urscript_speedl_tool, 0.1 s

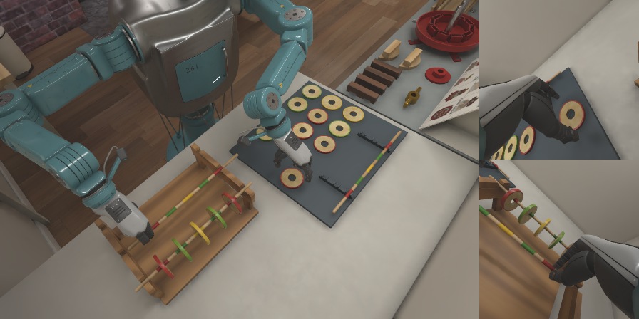R -258 638 237, 1 100 0, 71 0 -71, 0, tips 15 37 125, 16 55 126, 6 44 67. L 99 692 420, 1 100 1, -83 0 55, 52, tips 15 -1 125, 15 -93 126, 6 -43 74. Base. Camera 742, -6 83 56, 100 7 0

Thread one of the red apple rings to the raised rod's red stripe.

speedl(in_tool([-0.004, 0.000, -0.001, 0.00, 0.00, 0.00]), a=5) # right
rq_move(255) # right
set_thumb([0.000, 0.000, 0.000]) # right
set_index([0.000, 0.000, 0.000]) # right
set_middle([0.000, 0.000, 0.000]) # right
speedl(in_tool([-0.001, 0.000, 0.004, 0.00, 0.00, 0.00]), a=5) # left
rq_move(115) # left
set_thumb([0.000, 0.000, 0.000]) # left
set_index([0.000, 0.000, 0.000]) # left
set_middle([0.000, 0.000, 0.000]) # left
set_base([0.000, 0.000, 0.00])
